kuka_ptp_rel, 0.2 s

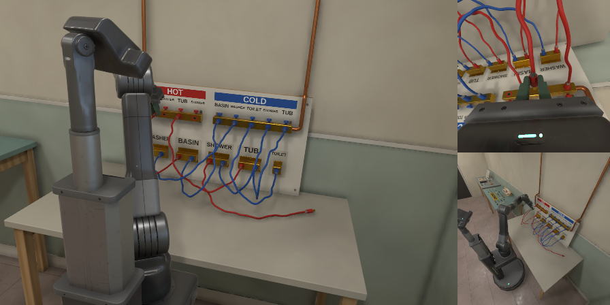R joints -34 30 57 -20 72 44, 645 235 1173, 49 -7 -87, 13 99 -1, 16. Torso joints 397. Base. Camera -701 -380 1531, 92 19 -34, 23 -97 6

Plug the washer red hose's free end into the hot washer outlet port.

PTP_REL {A1 1.38, A2 4.43, A3 -4.24, A4 2.53, A5 -2.23, A6 -6.06}
GRIP(0.4)
